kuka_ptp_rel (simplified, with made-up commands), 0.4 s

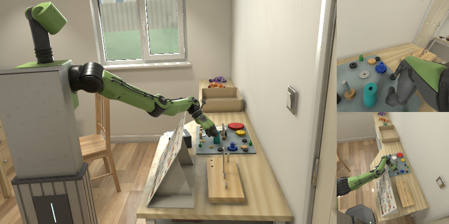R joints 28 48 38 -87 132, 348 -719 76, 13 -32 -94, -92 -39 1, 19, tips 17 23 107, 17 71 108, 6 44 74, -10 40 66. Torso joints 744. Base. Camera -1114 -465 737, 95 -1 -32, -3 -100 -6

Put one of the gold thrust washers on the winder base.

PTP_REL {A1 -4.58, A2 -2.89, A3 0.64, A4 3.44, A5 6.01}
GRIP(19.8)
